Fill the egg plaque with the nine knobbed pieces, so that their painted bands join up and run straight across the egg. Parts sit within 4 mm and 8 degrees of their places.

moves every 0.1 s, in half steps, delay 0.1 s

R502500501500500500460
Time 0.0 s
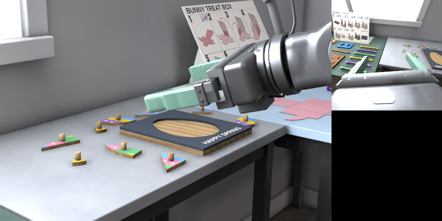C515 R501536411418529549547487587110e552429392

R505500512497500497460
R511500528491500492460
R518500547485502487500
R523502565480504483460
R525502569479506485460
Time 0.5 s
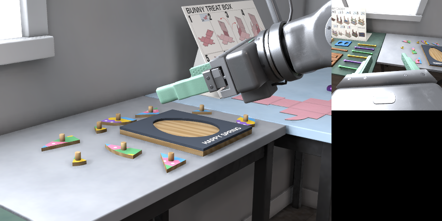C515 R504536418421539547547491588074e555425401

R518502544487504491460
R507500514497500497460
R500500500501500498460
R500500500500500500479
hold
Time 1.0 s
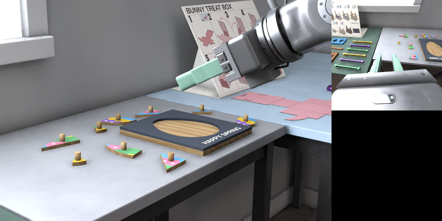C515 R507537425424547545549495587030e562420413

hold
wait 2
R498498514497506497500
R494498532495512496500
R490500549492518493500
R486500559489522491500
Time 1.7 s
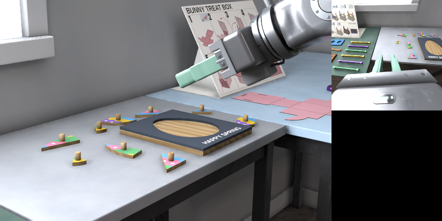C515 R506537429427549547552496585022e564420415

R484500565489524491500
R484500565488522492500
R486500556488516492500
R491498545490512494500
R496498523
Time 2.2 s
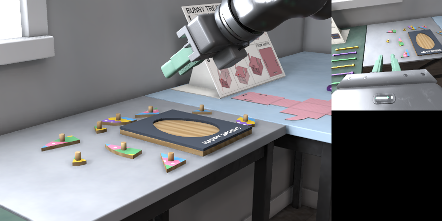C515 R502537445441560554567499574022e568418422

R499498507
hold
hold
R492512512495500493500
R481524528488498487500
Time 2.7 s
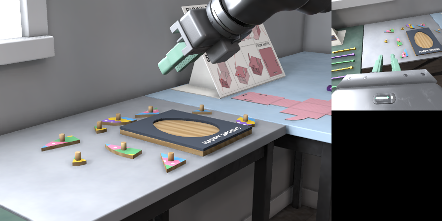C515 R501537448443562555569500572022e569417423

R469536542482494482500
R465542549480488477500
R465544549481482476500
R467538545483478480500
R469534539486474483500
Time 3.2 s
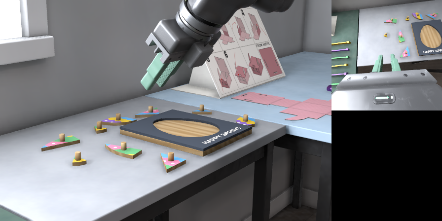C515 R493547459452578540563499578022e563420433

R472530536490470484500
R473526532493468486500
R477524527494466489500
R481522526495464490500
R482518524498464493500
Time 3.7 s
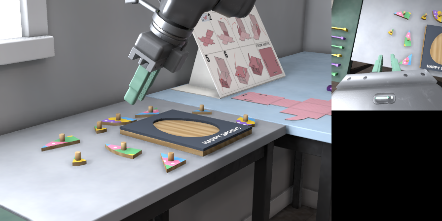C515 R485555469456588518538500592022e555426446

R480516523498466496500
R482516521500466497500
R485516521501464498500
R483514520500464500500
R483514520499464502500
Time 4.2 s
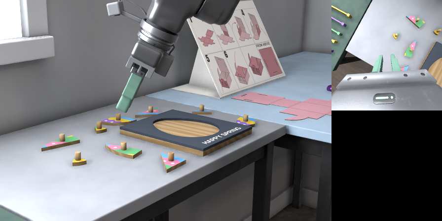C515 R479561476457590503505499600022e551432455

R483516520499464502500
R483516520500464503500
R483516520499464504500
R482516521498464506500
R482516524498466509500
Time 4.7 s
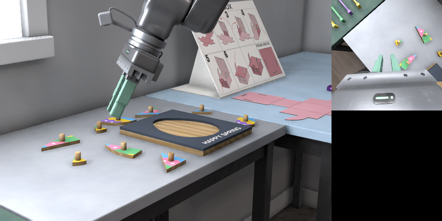C515 R474566481457589487471500596022e546439465

R479518524497466510500
R478520526495466509500
R477520527494466510500
R474520530492468512500
R473524532490468512500
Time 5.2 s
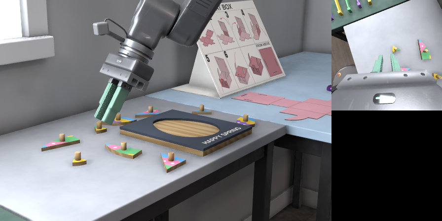C515 R468571489457585469441500581022e541450477

R474526533487470512500
R475522532487476512500
R479516524491482511500
R490508512495490506500
hold
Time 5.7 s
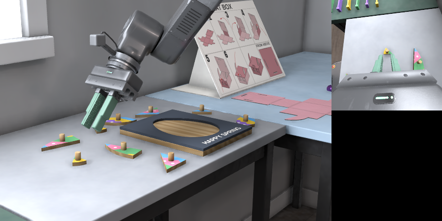C515 R461578497459576450423500563022e536467489

hold
hold
hold
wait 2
R500496497
hold
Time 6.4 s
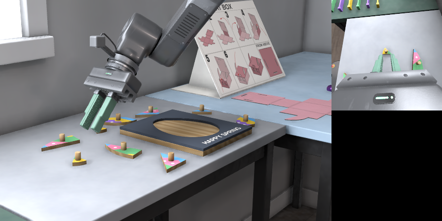C515 R461578498459575448422500562022e536469490

hold
hold
R493518484
R485536469
R480544465
R481540470
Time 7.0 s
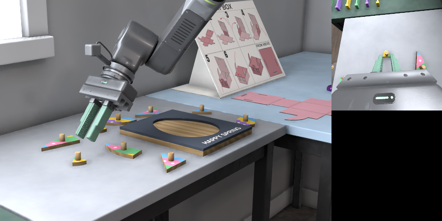C515 R458583493459575448422500562022e534471489

R484530476
R490520484
R497510492
hold
hold
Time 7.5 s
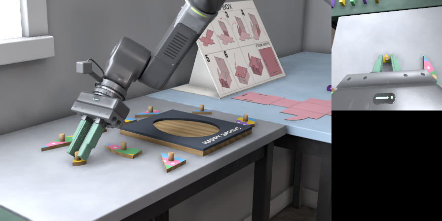C515 R455589489459575448422500562022e529476487

hold
hold
R501498498501500498478
hold
hold
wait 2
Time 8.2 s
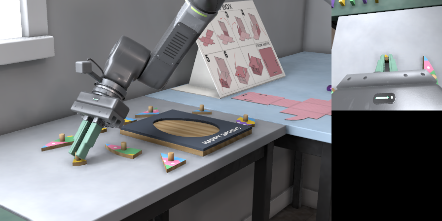C515 R455589489460576449422500562010e529476487

hold
R501486498
R501466498
R505448507500506500500
R513438519503518497500
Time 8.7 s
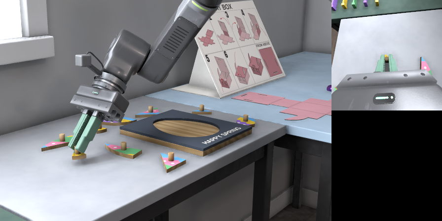C515 R455585489459576449422500563010e530473486

R519446530507528495500
R523472535508534494500
R523492538507536492500
R521500540504536493500
R523500538504536493500
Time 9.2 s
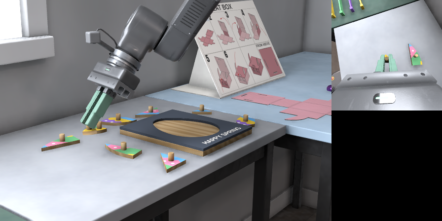C515 R460576498451580466443500582010e537461484

R523500535505536494500
R524500534505536494500
R524498534504538493500
R521500534502538494500
R521500531502536494500
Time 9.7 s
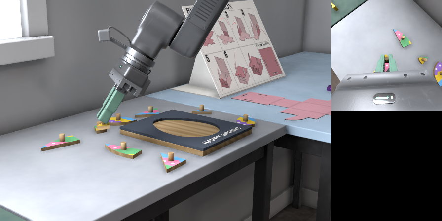C515 R466576509448584487475500597010e541455483

R521498531502536494500
R522498530501538496500
R522500530500538497500
R521500528500538497500
R519498530500538497500
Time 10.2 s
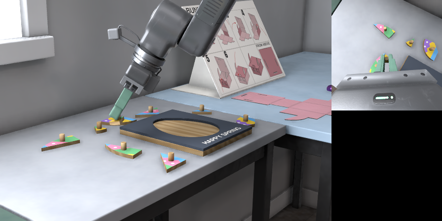C515 R472576517450586505511500599010e543453482

R521498528501536498500
R521498528501536498500
R521498528500538500500
R522498530502538501500
R523500528502538501500
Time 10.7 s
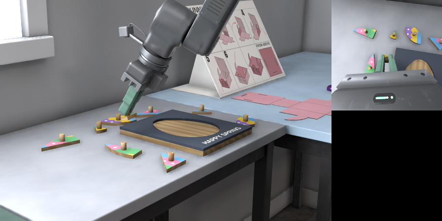C515 R477576526455587522545500589010e544451481

R522498527503538503500
R521498528503536503500
R523498528503536503500
R525500529505538504500
R526498531506538502500
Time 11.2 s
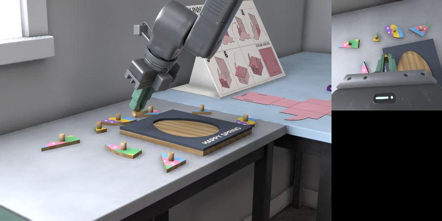C515 R483576534464585539573500568010e544451480

R525498532507536504500
R526498531509536505500
R527496533509536505500
R528496535510536503500
R528496535513536503500
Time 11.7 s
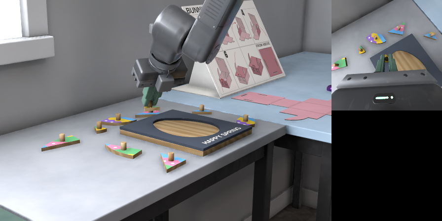C515 R490576544477580555592500539010e542452480

R525502529513530503500
R519514521509520502500
R511516512504512501500
R506508502
hold
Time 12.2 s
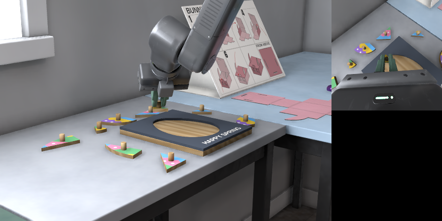C515 R495578550488575565598500519010e539457482

hold
hold
R503514497
R502530494
R502532494
R503524497
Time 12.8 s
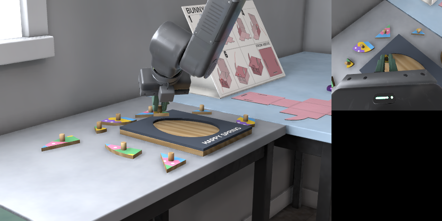C515 R495582549488575565598500519010e538459483

R501514498
R500508500
R500504500
R501502498
R500500497
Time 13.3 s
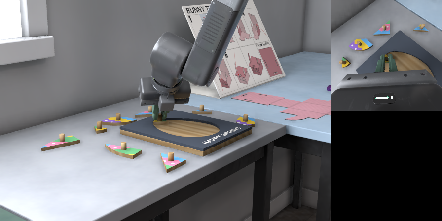C515 R495586549488575565598500519010e537462485

hold
hold
R501500498500500500512
hold
hold
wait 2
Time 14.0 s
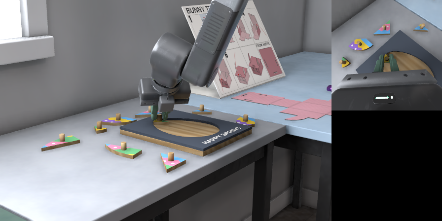C515 R495586549488575565598500519022e537463485

hold
R500486497
R497470497
R485460495504508501500
R467458490511520502500
R451468484516526500500
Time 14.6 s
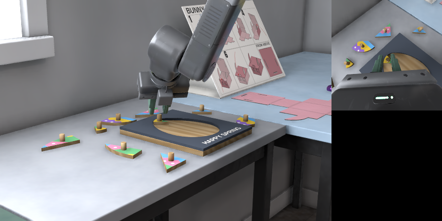C515 R494581549489574566599500517022e537460482

R446484480517530499500
R446494480516532500500
R444496479514532499500
R443496477511532499500
R443498475508534499500
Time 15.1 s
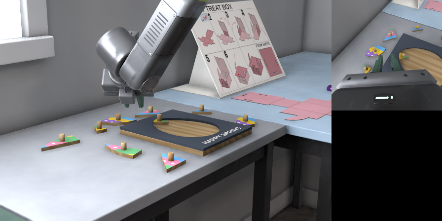C515 R479577545509565576599499489022e520468469

R443498475503534500500
R443500475496532502500
R444500476490532505500
R447502476486530507500
R454502477484524507500
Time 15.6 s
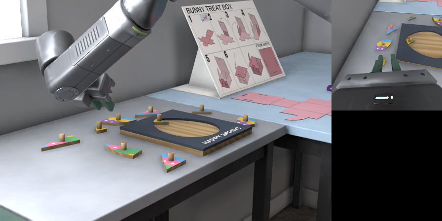C515 R463577538532565569591500458022e508485461

R463502482485518508500
R478500489491512508500
R491498495
hold
R502498501500500500500
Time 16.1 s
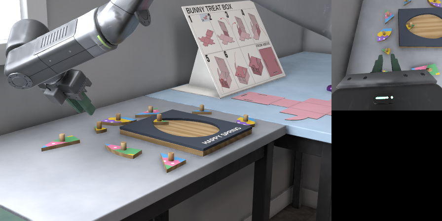C515 R454578534537574556584500445022e504495459

hold
hold
R512514513
R522532527
R527540533
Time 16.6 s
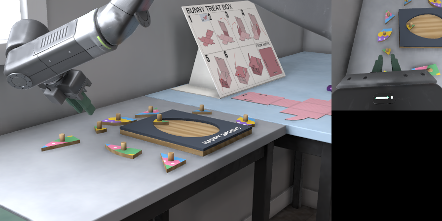C515 R455579535537574556584500445022e504496460

R524538531
R517528523
R513520516
R506508508
hold
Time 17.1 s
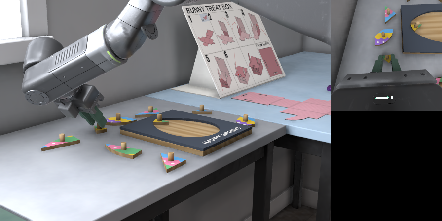C515 R460588542537574556584500445022e505501465

R501498498
hold
hold
hold
R503498500
hold
hold
R503498500
hold
hold
R503498500500500500478
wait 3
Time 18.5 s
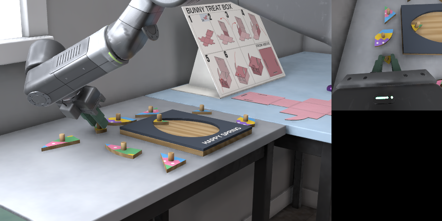C515 R460589543537574556584500445022e505501466

hold
hold
R501486498
R501468498
R504448501503494500500
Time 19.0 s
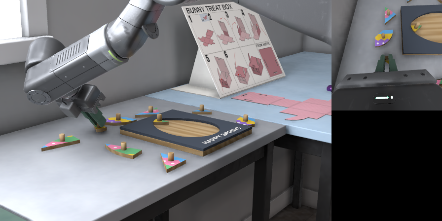C515 R460587543537574556584500445010e505501466

R513434506504482498500
R518440510505472497500
R519468511504468498500
R518492513503464500500
R519498511500464500500
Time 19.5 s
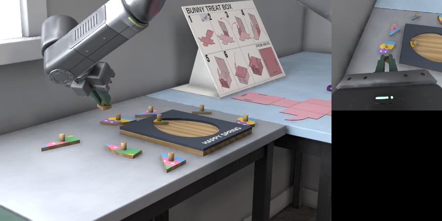C515 R463575545525571566594500465010e510483465

R519498508497464500500
R518498507497462500500
R518500507496464502500
R518500507493464502500
R518500507492464501500
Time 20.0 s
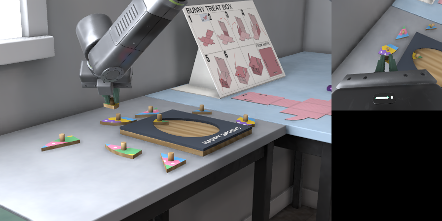C515 R468575547501573568600500499010e519470468

R517498504493464499500
R516498503493464499500
R516500503493464499500
R515500505493464499500
R514500502494464498500
